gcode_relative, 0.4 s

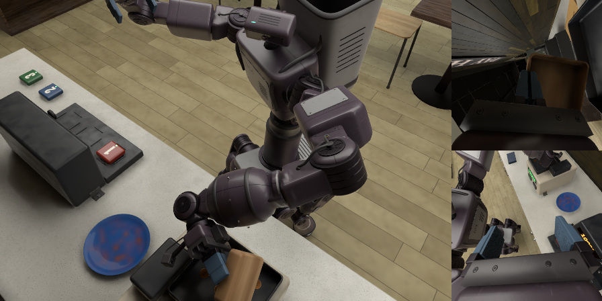R 551 -88 1401, -16 80 -57, 98 20 1, 94. L 597 603 1169, 0 100 2, -58 1 -81, 3. Camera 699 842 1879, -27 -59 -76, -91 41 1

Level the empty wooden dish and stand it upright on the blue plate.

T2 G91 G1 X-7.9 Y8.3 Z28.4 A-10.8 B-9.8 C3.3 S0.0
